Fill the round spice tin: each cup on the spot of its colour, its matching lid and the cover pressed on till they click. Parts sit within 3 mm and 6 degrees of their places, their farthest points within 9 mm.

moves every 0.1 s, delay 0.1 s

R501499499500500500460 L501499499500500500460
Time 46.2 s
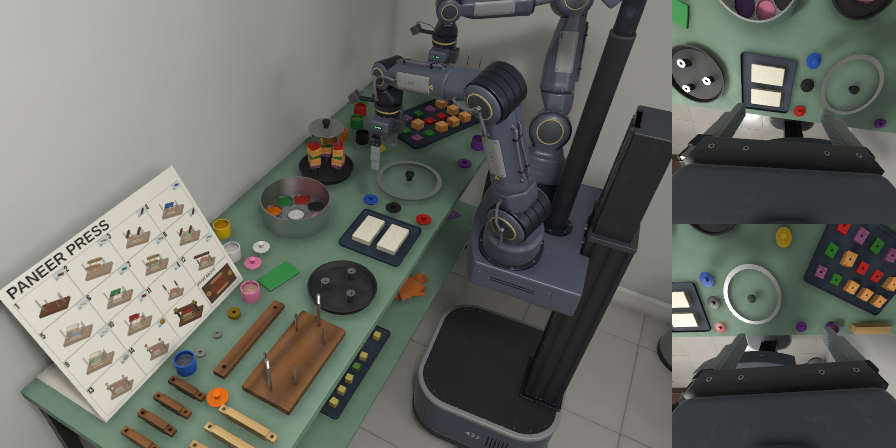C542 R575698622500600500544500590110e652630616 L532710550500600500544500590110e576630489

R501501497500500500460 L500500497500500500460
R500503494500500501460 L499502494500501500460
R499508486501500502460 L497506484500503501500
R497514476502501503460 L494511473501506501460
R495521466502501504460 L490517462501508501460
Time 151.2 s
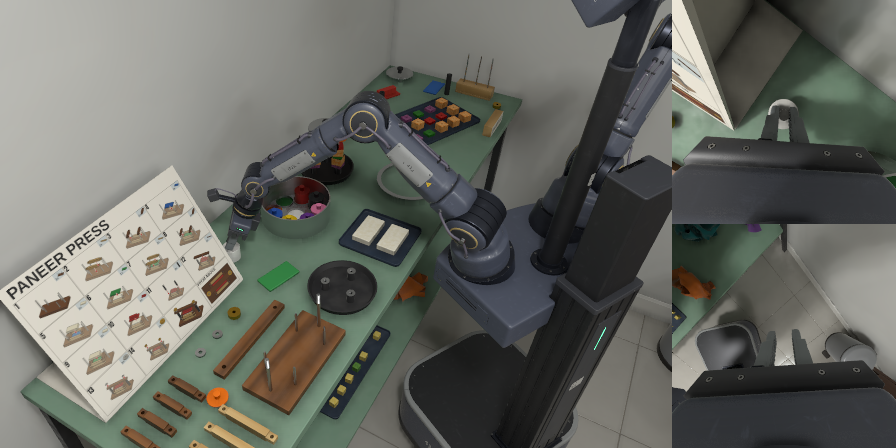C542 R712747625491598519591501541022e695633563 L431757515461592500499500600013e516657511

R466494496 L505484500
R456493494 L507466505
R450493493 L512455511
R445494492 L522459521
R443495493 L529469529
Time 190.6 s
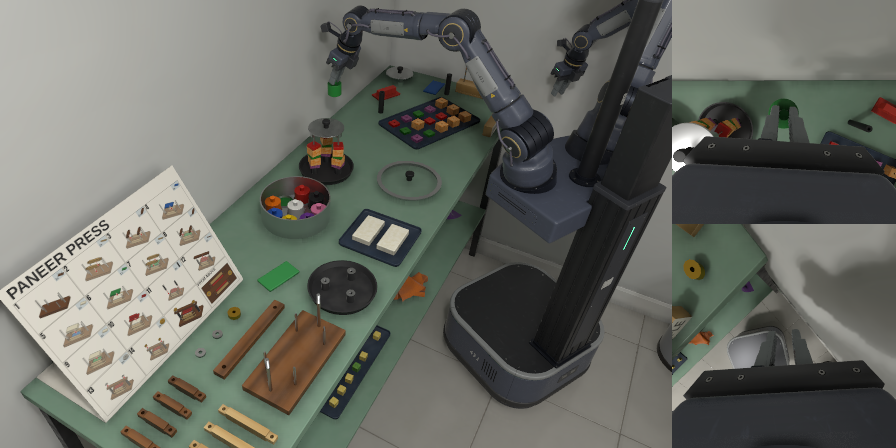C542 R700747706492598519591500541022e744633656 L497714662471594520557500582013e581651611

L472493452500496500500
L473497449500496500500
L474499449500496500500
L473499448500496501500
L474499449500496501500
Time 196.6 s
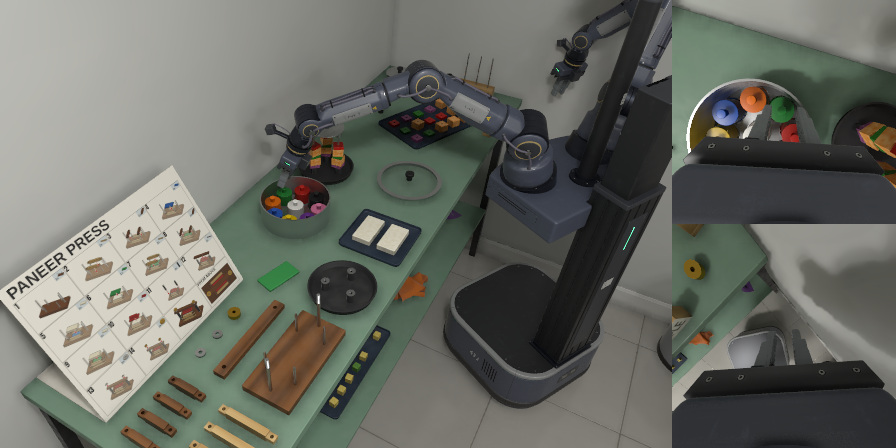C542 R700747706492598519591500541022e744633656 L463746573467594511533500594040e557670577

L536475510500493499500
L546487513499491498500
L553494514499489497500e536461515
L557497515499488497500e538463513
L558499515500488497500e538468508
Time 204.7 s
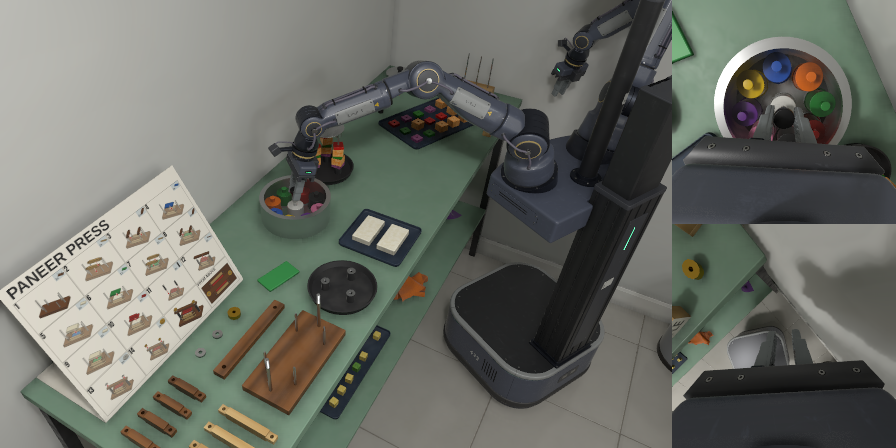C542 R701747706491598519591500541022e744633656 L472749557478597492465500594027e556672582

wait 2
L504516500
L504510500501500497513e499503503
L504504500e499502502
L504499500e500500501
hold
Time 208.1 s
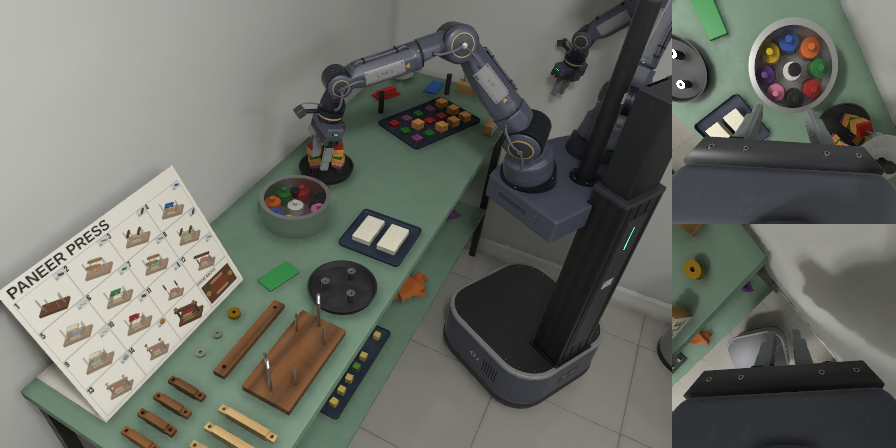C542 R700747706492598519591500541022e744633656 L490721559481598493465500594060e575647583

done
